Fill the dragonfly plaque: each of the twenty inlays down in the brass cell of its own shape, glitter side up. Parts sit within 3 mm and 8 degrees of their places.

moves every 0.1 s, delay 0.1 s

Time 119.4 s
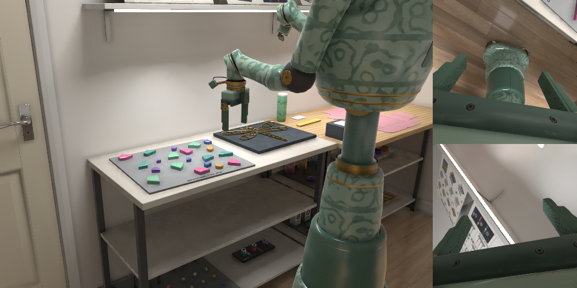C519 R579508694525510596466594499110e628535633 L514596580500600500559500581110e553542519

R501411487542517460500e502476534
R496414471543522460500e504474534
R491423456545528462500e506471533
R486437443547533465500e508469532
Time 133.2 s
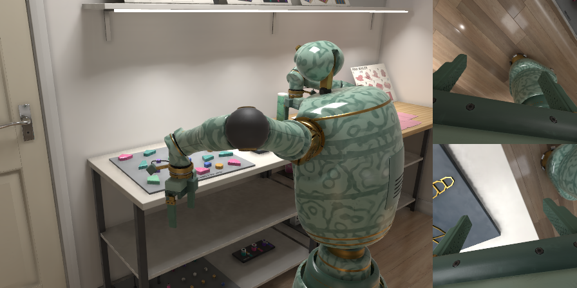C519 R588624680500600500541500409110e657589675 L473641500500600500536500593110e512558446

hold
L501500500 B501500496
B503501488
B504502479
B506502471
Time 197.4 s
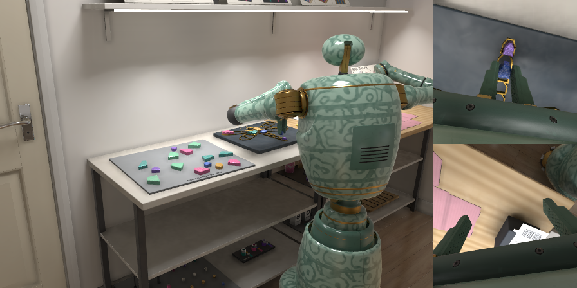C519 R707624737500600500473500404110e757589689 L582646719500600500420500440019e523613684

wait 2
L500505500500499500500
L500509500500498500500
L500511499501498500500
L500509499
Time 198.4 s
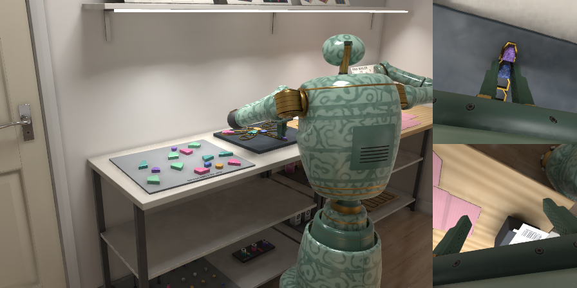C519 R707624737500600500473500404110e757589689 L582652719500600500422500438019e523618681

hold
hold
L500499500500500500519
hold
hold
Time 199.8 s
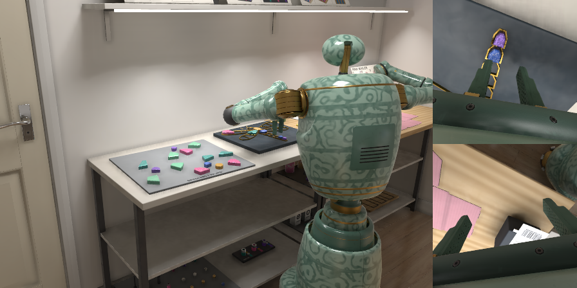C519 R707624737500600500473500404110e757589689 L573645717500600500431500427038e514611676

L450499485500477500500e469493462
L448499485499475500500e471491459
L448499486499474501500e474490458
L449499486500474501500
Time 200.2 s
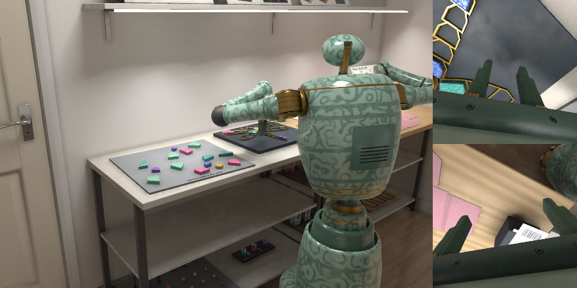C519 R707624737500600500473500404110e757589689 L551645711501600500462500408038e501608659

L449500485500474501500
L449500485500474500500
L449499486500474500500
L449499486500474501500
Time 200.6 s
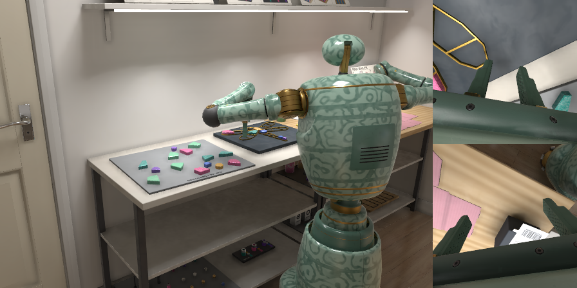C519 R707624737500600500473500404110e757589689 L529645705500600500500500400038e494602641

L449500485499475501500
L449500485500475500500
L449499486500474500500
L449499486500474501500
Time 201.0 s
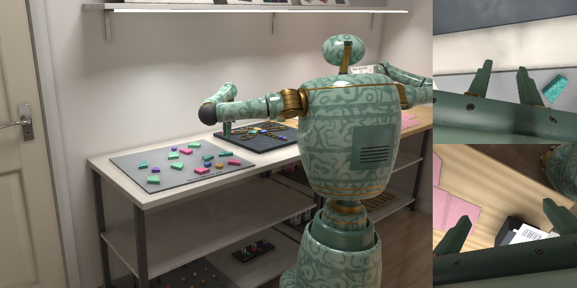C519 R707624737500600500473500404110e757589689 L507645700501600500538500407038e491596627

L449499486500474501500
L449499485500474501500
L449499485500474500500
L449500486500474500500
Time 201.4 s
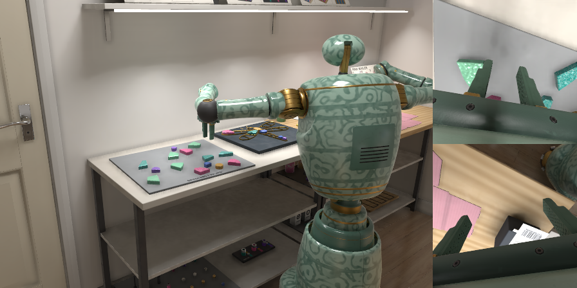C519 R707624737500600500473500404110e757589689 L485645694500600500571500429038e491592621

L449500486500475501500
L449501486500475501500
L452503486500475501500
L459505488500478501500
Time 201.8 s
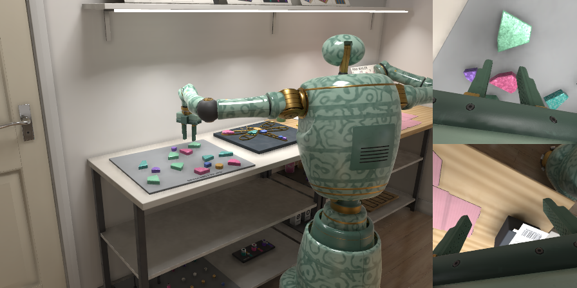C519 R707624737500600500473500404110e757589689 L462645688501600500592499461038e491592622

L469506492500483501500
L479506495500488501500
L489506498500493501500
L496504499
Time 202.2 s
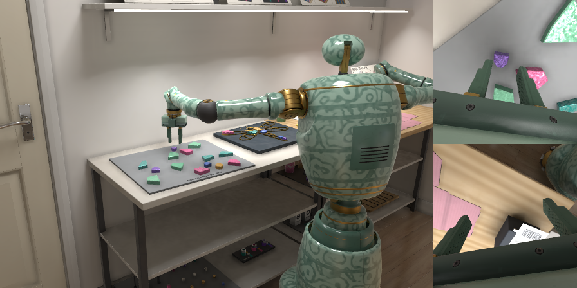C519 R707624737500600500473500404110e757589689 L450648685500600500599500484038e491594625

L500502500
L501501500
hold
hold
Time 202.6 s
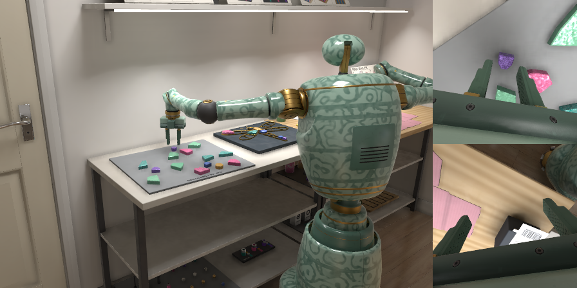C519 R707624737500600500473500404110e757589689 L450649685500600500599500485038e491594625

hold
L500508500500499500500
L500515500500498500500
L500515501500498500500
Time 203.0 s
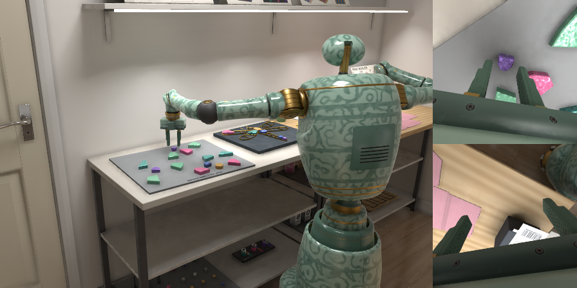C519 R707624737500600500473500404110e757589689 L450652685500600500599500486038e491595625

L500509500
L501504500
hold
hold
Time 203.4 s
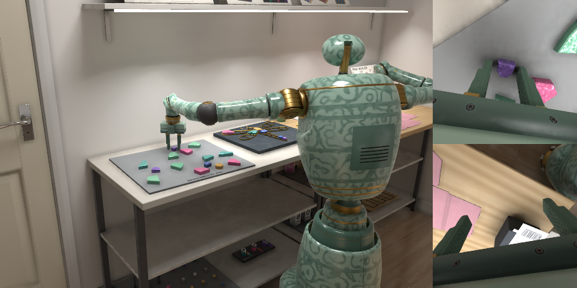C519 R707624737500600500473500404110e757589689 L450655685500600500599500487038e491596625

hold
L500499499500500500482
hold
hold
hold
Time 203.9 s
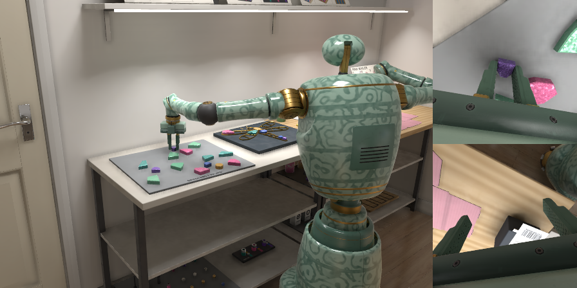C519 R707624737500600500473500404110e757589689 L450655685500600500599500487024e491596625

L500496500
L500489500
L503482501500499500500
L508477502500498500500
L516478504500496500500
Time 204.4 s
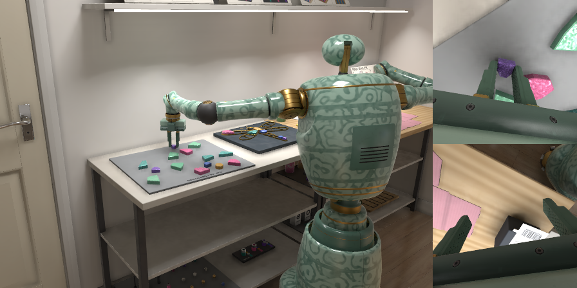C519 R707624737500600500473500404110e757589689 L451650685500600500599500488024e491594624

L526482508500495500500
L536487511500493499500
L544492514500492499500
L549496515500492499500
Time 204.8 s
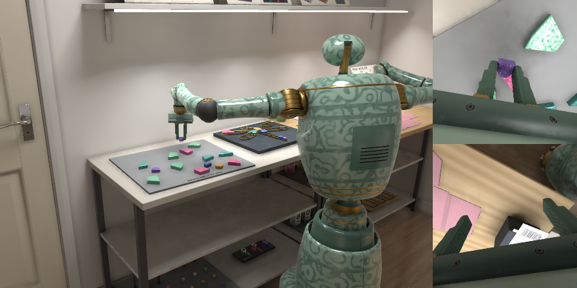C519 R707624737500600500473500404110e757589689 L463643689499600500600501497024e491592622

L551499516500492499500
L551500516500492499500
L551501516500492499500
L551501516500492499500
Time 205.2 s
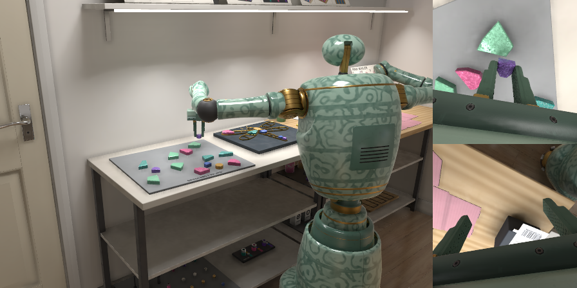C519 R707624737500600500473500404110e757589689 L485642695499600500600501509024e491593624

L551500516500492499500
L550499516500492499500
L550500516500492499500
L550500516500492500500
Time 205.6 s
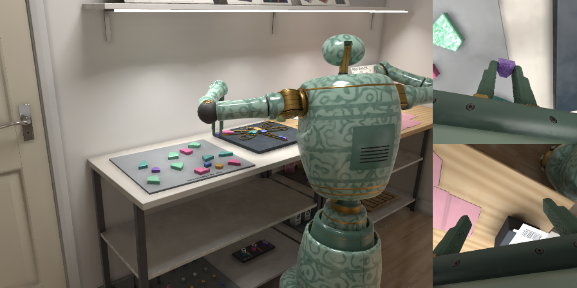C519 R707624737500600500473500404110e757589689 L506642702500600500598500521024e492597633

L550500516500492500500
L550500516500492499500
L550500516501492499500
L549500516501491499500
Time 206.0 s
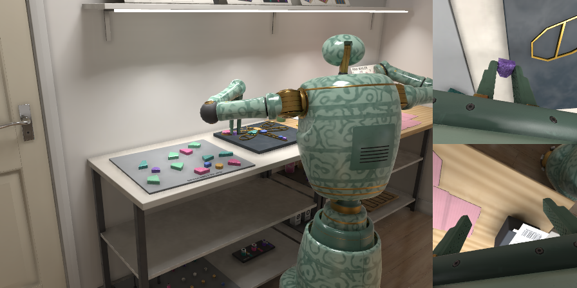C519 R707624737500600500473500404110e757589689 L528642709500600500595501532024e495600648

L550499515500491499500
L550499515500492500500
L550499516500492500500
L550500516500492499500
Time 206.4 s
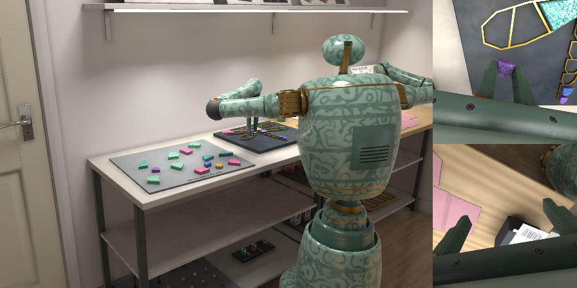C519 R707624737500600500473500404110e757589689 L550642716499600500590501544024e503600666

L550501516500492499500
L546502514501492499500e527502534
L540504512501492499500e525504528
L531505510501493499500e521504521
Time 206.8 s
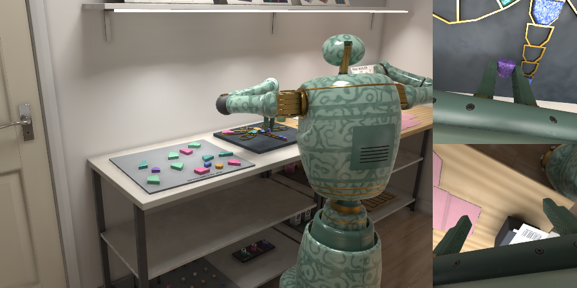C519 R707624737500600500473500404110e757589689 L568643721499600500585501553024e511599678

L520506506500494500500
L511505503500496500500
L504504501
hold
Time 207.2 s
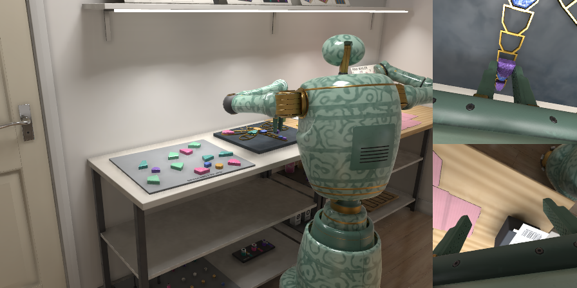C519 R707624737500600500473500404110e757589689 L578646725500600500580501561024e519601684

hold
hold
L500505499
L499509499
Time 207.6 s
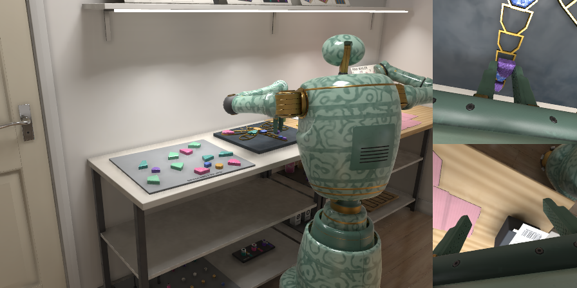C519 R707624737500600500473500404110e757589689 L578646725500600500580500561024e518601684

L499511500
L500510500
L500507499
L500505499
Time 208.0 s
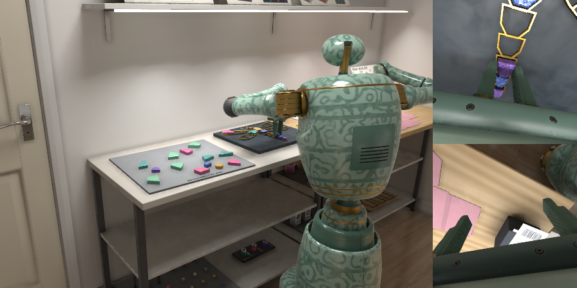C519 R707624737500600500473500404110e757589689 L578651725500600500580500560024e519604684

hold
hold
hold
L500500500500500500540
L500500500500500500540
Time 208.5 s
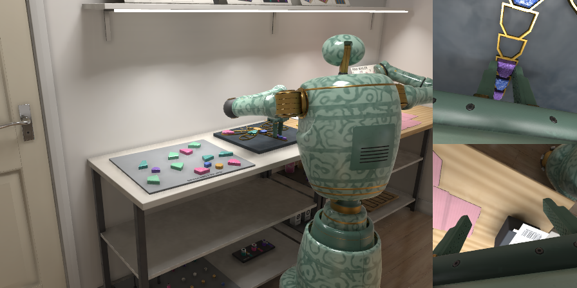C519 R707624737500600500473500404110e757589689 L578652725500600500580500560024e519605683

L500500499500500500540
L500499499500500500510
hold
hold
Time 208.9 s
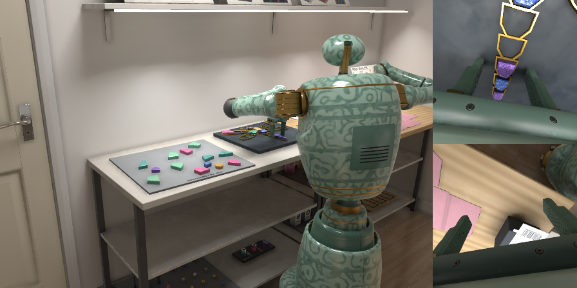C519 R707624737500600500473500404110e757589689 L578652724500600500580500561064e519605683

L500496500
L500488500
L498485498501501500500
L493487495500502500500
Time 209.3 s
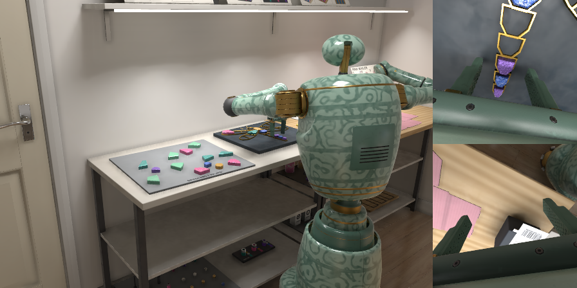C519 R707624737500600500473500404110e757589689 L578648724500600500580500560066e518602684

L484491491500504500500e488498488
L475494486500506500500e481501480
L465496480500507500500e474501471
L458497476500507500500e470500462
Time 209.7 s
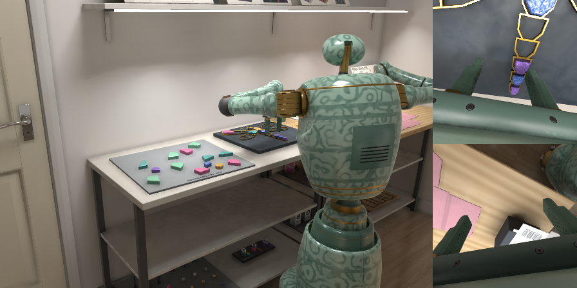C519 R707624737500600500473500404110e757589689 L567645719500600500584500554066e510601675

L454498473500508500500e470499455
L452499471499508500500e472499451
L452500470499508501500
L453500470499508501500
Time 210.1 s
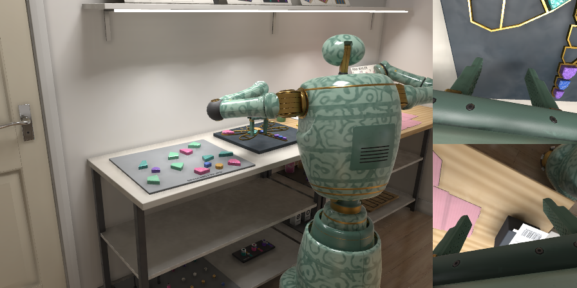C519 R707624737500600500473500404110e757589689 L547645707500600500590500543066e497601655

L454500469500508501500
L455500468500508500500
L455500467499508500500
L456499467499507501500
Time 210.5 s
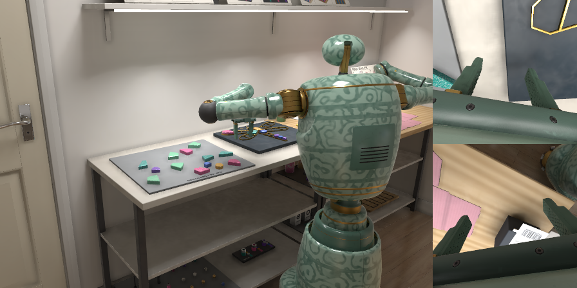C519 R707624737500600500473500404110e757589689 L530645696500600501594499534066e492597637

L456499467500508501500
L457499466500508500500
L457499465500508500500
L458500465500508500500
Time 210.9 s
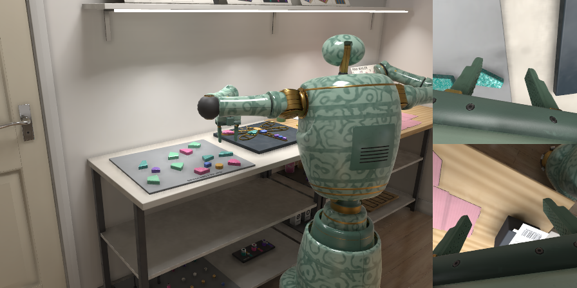C519 R707624737500600500473500404110e757589689 L510645681500600500597499523066e492587614

L458500464499508501500
L459499464499508501500
L460499463500508500500e515485470
L460499462500508500500e515490473
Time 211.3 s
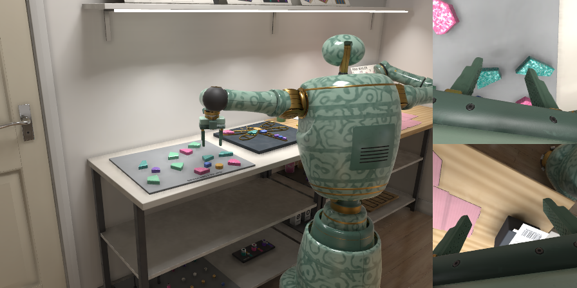C519 R707624737500600500473500404110e757589689 L490645664500600500600500510066e499574594

L460499461500509501500e514492477
L461500461500509501500e513495480
L462500461500508500500e511498483
L463501460499508500500e509500486
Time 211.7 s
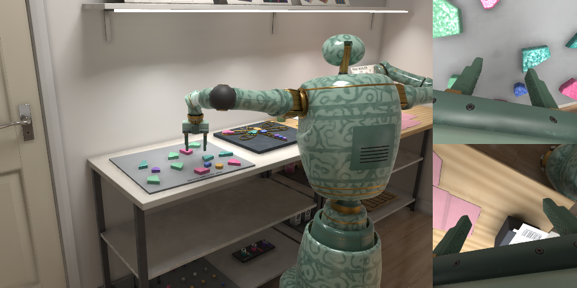C519 R707624737500600500473500404110e757589689 L473645648501600501600499497066e504572585

L466502462499508501500e507502489
L470504466500508501500
L477506474500507501500
L485507483499506501500
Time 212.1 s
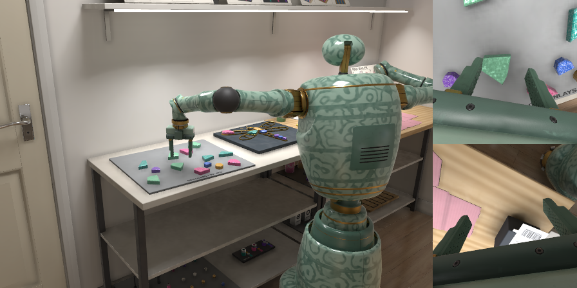C519 R707624737500600500473500404110e757589689 L460647633500600501599500486066e507573581

L492506491
L497504497500501500500
L500502500
hold
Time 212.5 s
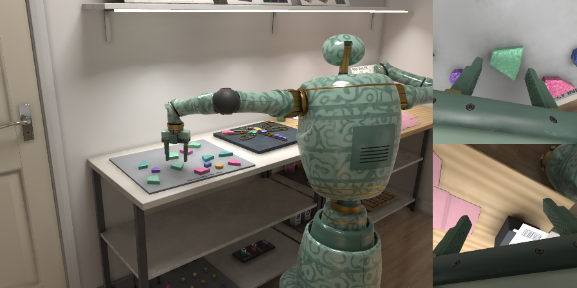C519 R707624737500600500473500404110e757589689 L458649631500600500599500483066e506574581

hold
L501508500
L501516500500501500500
L501515500
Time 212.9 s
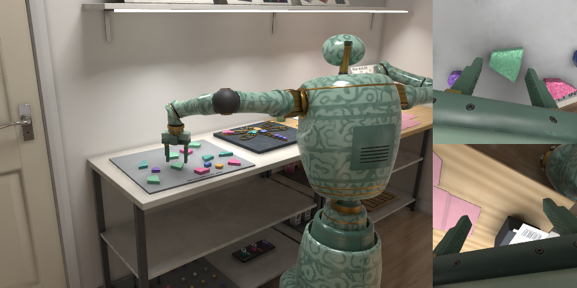C519 R707624737500600500473500404110e757589689 L458652631500600500598500482066e506575582

L500509500
L500504500
hold
hold
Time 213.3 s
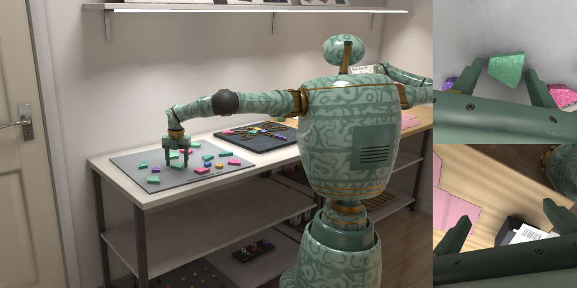C519 R707624737500600500473500404110e757589689 L458655631500600500598500482066e505576582

hold
L501500500500500500482
hold
hold
hold
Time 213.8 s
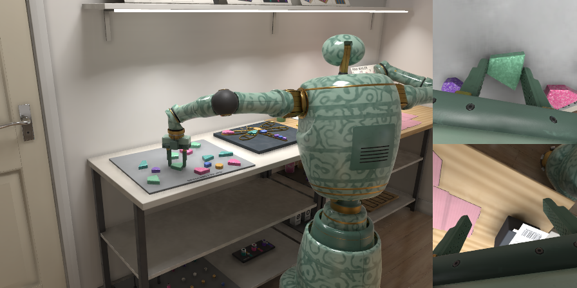C519 R707624737500600500473500404110e757589689 L458655632500600500598500482051e505576582

L500496499
L500489499
L502482502
L506477506500501500500e503497497
L511478513500502500500
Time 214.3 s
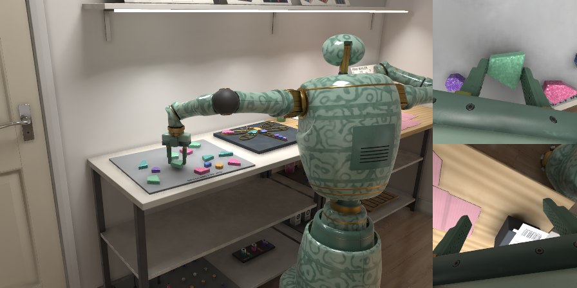C519 R707624737500600500473500404110e757589689 L458651632500600500598500482051e506574581

L518482522500503500500
L525488530500504500500
L532493538500505500500
L535496541500505499500e489503515
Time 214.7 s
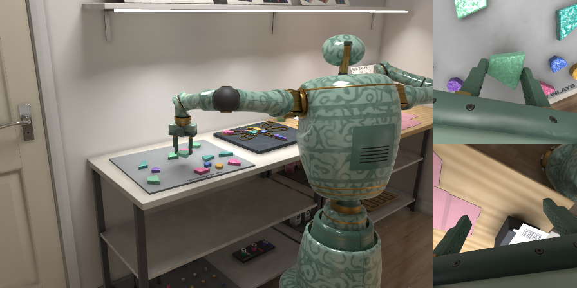C519 R707624737500600500473500404110e757589689 L467643643499600500597501477051e505572583

L535499542500505499500e487507517
L535500542500505500500e485509522
L536500542500505500500
L536500542501505499500
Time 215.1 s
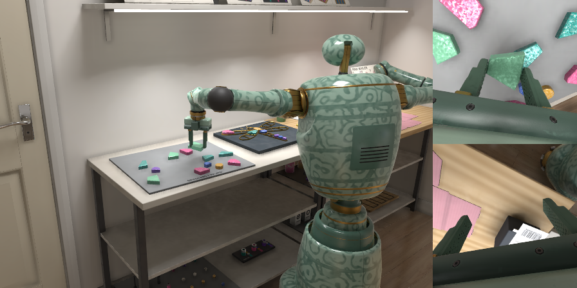C519 R707624737500600500473500404110e757589689 L483642661499600499595501470051e499575593

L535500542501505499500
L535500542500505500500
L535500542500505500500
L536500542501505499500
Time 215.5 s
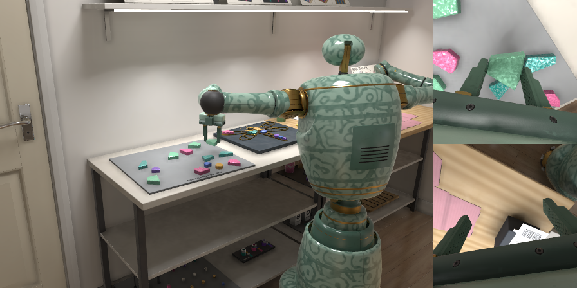C519 R707624737500600500473500404110e757589689 L499642679499600500593500463051e493584609

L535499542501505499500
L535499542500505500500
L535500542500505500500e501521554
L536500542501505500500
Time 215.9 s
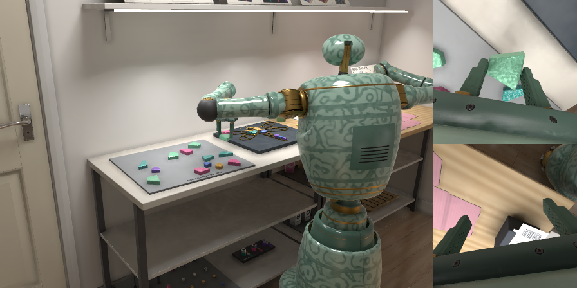C519 R707624737500600500473500404110e757589689 L512642695500600500590500457051e491593626

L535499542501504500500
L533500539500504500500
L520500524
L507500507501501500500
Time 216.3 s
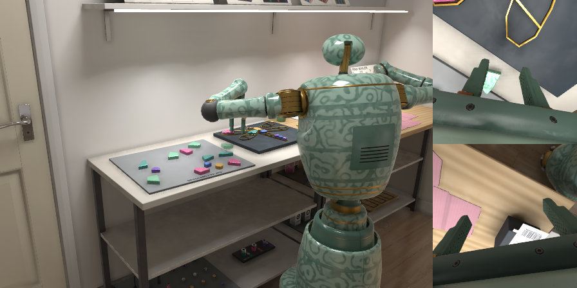C519 R707624737500600500473500404110e757589689 L529642714500600499587500450048e496599651

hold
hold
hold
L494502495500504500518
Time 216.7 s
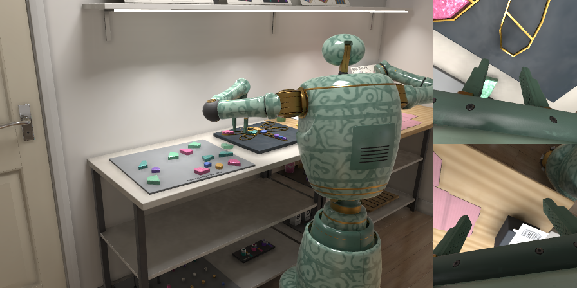C519 R707624737500600500473500404110e757589689 L529642714500600500587500450048e496599651

L487504489500509500500
L479503483500513500500
L474502478500516500500
L473503477500517500500
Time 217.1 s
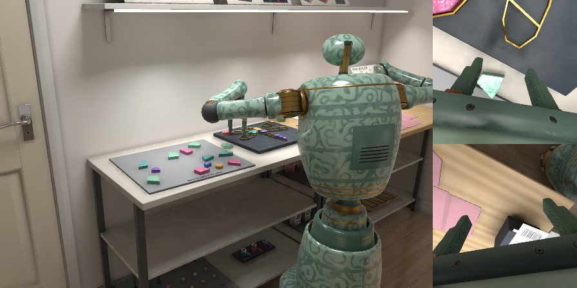C519 R707624737500600500473500404110e757589689 L522644709500600500578500438066e493599641

L475504480500517500500
L482505485500514500500
L489505490500510500500
L495504495
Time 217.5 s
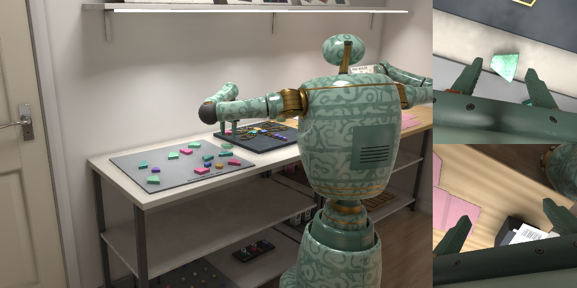C519 R707624737500600500473500404110e757589689 L514645702500600500564500423066e492598633

L498503499
L500502500
hold
hold
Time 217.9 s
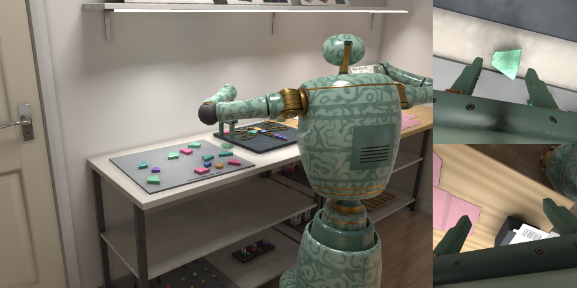C519 R707624737500600500473500404110e757589689 L512647701500600500560500420066e492598631

hold
L500500499497500502500
L500501499495500503500
L500502500493501505500
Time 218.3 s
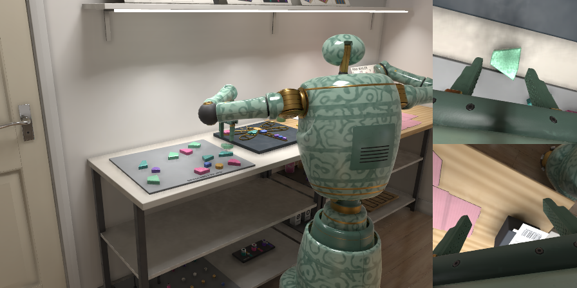C519 R707624737500600500473500404110e757589689 L512647701498600496560498420066e492598634

L499502500492500506500
L500502500493500504500
L500503499496500502500
L499510497498500501500
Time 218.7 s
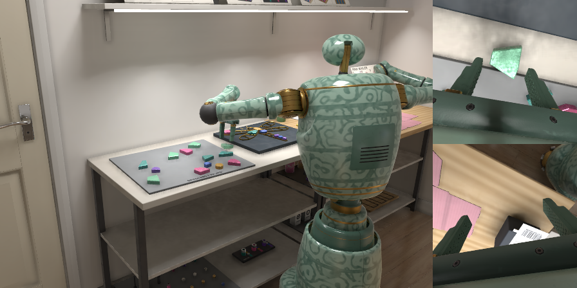C519 R707624737500600500473500404110e757589689 L512649701492599487560495420066e493599639

L499517496499500501500
L499517497
L499513498
L499507499
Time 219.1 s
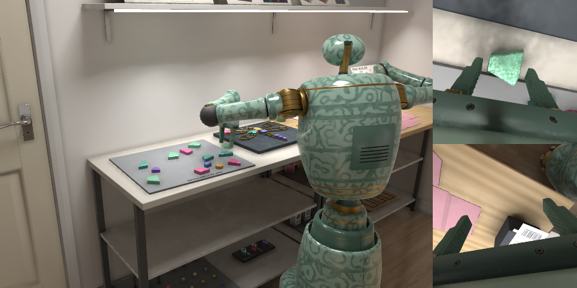C519 R707624737500600500473500404110e757589689 L511655700491599486560494421066e493602639

hold
hold
hold
L501499499500500500482
hold
